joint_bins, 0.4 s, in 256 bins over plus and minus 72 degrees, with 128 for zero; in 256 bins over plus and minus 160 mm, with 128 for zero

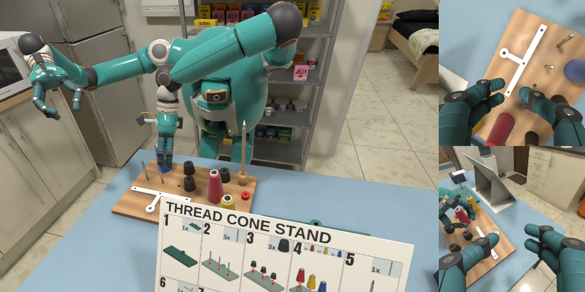R joints 56 70 3 100 103 -77 69, 556 -264 1127, 48 69 -54, 82 -57 0, 34, tips 0 -26 146, 12 25 147, -12 25 147. L joints 136 40 -106 101 -82 58 -69, 509 -18 966, 30 -7 -95, -87 -43 -25, 19, tips 0 19 145, 12 -17 147, -12 -18 147. Torso joints 434. Base. Camera 962 313 1409, -75 -27 -60, -30 95 -4

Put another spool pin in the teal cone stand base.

128 128 128 128 128 128 128 69 128 128 128 128 128 128 128 128 128 129 105 132 115 130 127 131 38 128 128 128 128 128 128 128 128 128 127 128 128 128
